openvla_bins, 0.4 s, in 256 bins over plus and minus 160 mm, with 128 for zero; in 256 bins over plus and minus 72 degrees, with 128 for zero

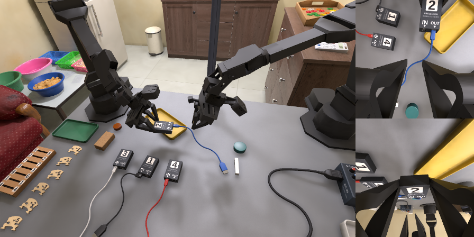R -80 26 699, 60 65 47, 17 -68 71, 44. L 58 19 632, -33 70 63, 11 -64 76, 26. Camera 563, -7 -73 -68

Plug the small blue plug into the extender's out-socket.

114 95 173 130 139 137 154 160 125 106 128 127 128 99
